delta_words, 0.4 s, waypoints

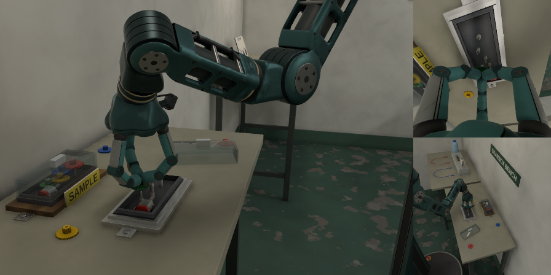R -108 268 560, 0 100 1, 50 1 -86, 5, tips 0 -12 136, 8 5 136, -10 6 137. Base. Camera 315, 0 32 95, 100 -1 0

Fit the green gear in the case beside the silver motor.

R right 1 down 4 tipaway 0 close 5t500505497i495497496m506495495 B500500500
